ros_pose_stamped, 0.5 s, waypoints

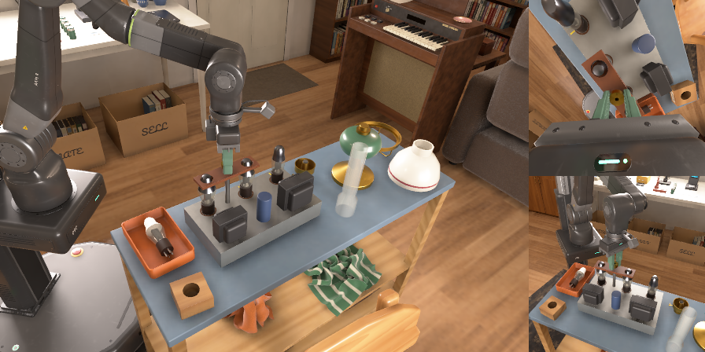R 580 -23 174, 0 0 -100, 28 -96 0, 24. Camera 738 -740 747, -8 77 -64, 99 14 5
pose: {position: {x: 0.5797, y: -0.0229, z: 0.1741}, orientation: {x: -0.990, y: -0.140, z: 0.001, w: 0.000}}
gripper: {position: 0.0241}

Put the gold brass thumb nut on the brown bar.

pose: {position: {x: 0.5801, y: -0.0232, z: 0.1735}, orientation: {x: -0.988, y: -0.152, z: 0.001, w: 0.000}}
gripper: {position: 0.0361}
